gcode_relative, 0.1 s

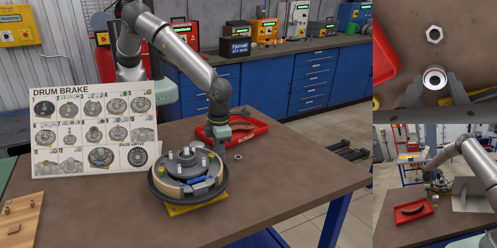R 635 160 32, 0 0 -100, 98 -19 0, 39. Camera 1232 -169 487, -84 31 -44, 37 93 -6

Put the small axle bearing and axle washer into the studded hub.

G91 G1 X0.1 Y-1.1 Z13.5 A0.0 B-0.1 C2.3 S0.1
